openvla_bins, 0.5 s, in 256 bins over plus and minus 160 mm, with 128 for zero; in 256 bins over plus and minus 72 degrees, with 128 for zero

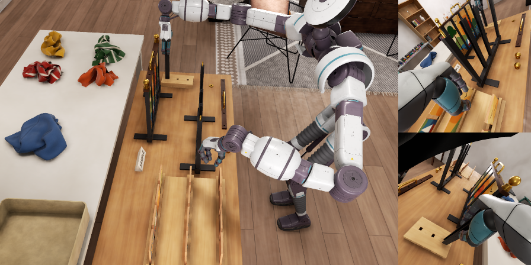R -193 -497 2339, -4 73 69, -6 68 -73, 12, tips 21 41 153, 30 73 154, 6 74 154. L 59 124 1705, -4 74 67, 74 47 -48, 23, tips 21 -36 153, 30 -80 155, 6 -80 154. Base. Camera 1453, 4 -74 -67

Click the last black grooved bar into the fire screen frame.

129 118 119 128 128 128 1 128 128 128 128 128 128 128 128 128 128 128 128 128 128 128 51 128 128 128 128 128 128 128 128 128 128 128 128
